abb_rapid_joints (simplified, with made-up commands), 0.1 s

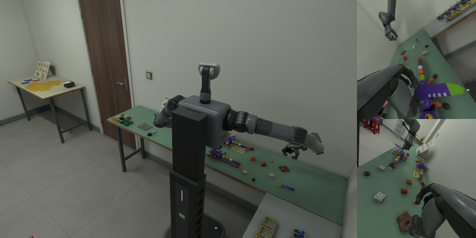R joints 37 81 -72 62 -33 65 67, 494 -458 927, -1 0 -100, 26 97 0, 14, tips 17 25 107, 26 67 109, 6 44 75, -13 41 67. L joints 4 48 -53 130 39 -54 -12, 339 43 871, -2 -1 -100, -28 96 0, 4, tips 17 -31 107, 25 -58 109, 6 -45 63, -13 -42 57. Torso joints 762. Base. Camera -986 -601 1889, 70 54 -46, 61 -79 0
T_ROB_R: MoveAbsJ [36.9,81.0,-71.6,61.5,-33.0,64.5,67.5], v10, fine, tool0;
T_ROB_R: g_MoveTo 13.5;
T_ROB_R: Set_thumb [17.0,25.5,107.3];
T_ROB_R: Set_index [25.8,67.4,108.6];
T_ROB_R: Set_middle [5.6,43.7,74.9];
T_ROB_R: Set_ring [-13.1,40.6,67.3];
T_ROB_L: MoveAbsJ [4.4,48.0,-52.8,129.9,38.9,-54.2,-12.3], v10, fine, tool0;
T_ROB_L: g_MoveTo 3.8;
T_ROB_L: Set_thumb [17.0,-31.0,107.3];
T_ROB_L: Set_index [24.9,-57.5,109.0];
T_ROB_L: Set_middle [5.6,-45.1,63.3];
T_ROB_L: Set_ring [-13.5,-41.8,56.8];
Set_torso [761.9];
Set_base [0.0,0.0,0.0];

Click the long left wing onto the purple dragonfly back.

T_ROB_R: Set_thumb [17.3,24.9,107.3];
T_ROB_R: Set_index [26.1,67.6,109.2];
T_ROB_R: Set_middle [5.6,43.7,75.0];
T_ROB_R: Set_ring [-13.0,40.6,67.2];
T_ROB_L: MoveAbsJ [3.8,47.2,-53.4,128.5,37.4,-52.9,-12.3], v80, fine, tool0;
T_ROB_L: g_MoveTo 0.0;
T_ROB_L: Set_thumb [18.5,-40.7,103.2];
T_ROB_L: Set_index [23.9,-48.4,103.8];
T_ROB_L: Set_middle [5.6,-45.2,63.3];
T_ROB_L: Set_ring [-13.3,-41.1,57.6];
